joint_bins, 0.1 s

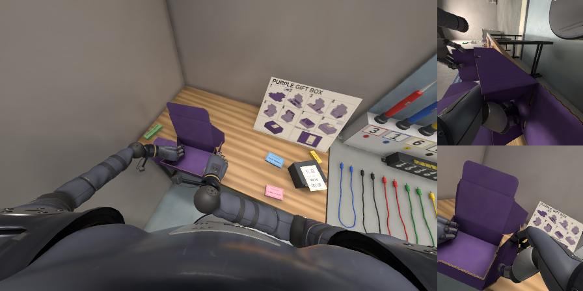R joints 12 7 -76 116 -41 -98 85, 358 59 153, 33 14 -93, 92 -27 28, 46, tips 20 19 124, 21 76 126, 2 85 126, -13 76 122, -28 78 109. L joints 11 47 -37 79 118 -46 -157, 482 243 24, 69 -31 -65, 40 92 0, 3, tips 16 -27 125, 21 -46 124, 4 -45 122, -13 -47 122, -28 -49 110. Torso joints 827. Base. Head 5 59. Camera 116 6 723, 52 4 -85, 9 -100 0

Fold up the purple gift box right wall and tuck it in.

129 131 126 137 128 123 127 126 128 128 128 128 128 128 128 126 128 128 129 128 128 128 128 128 128 128 128 128 128 128 0 128 128 128 128 128 128 128 128 128 128 128 128 128 128 128 128 128 128 128 128 128
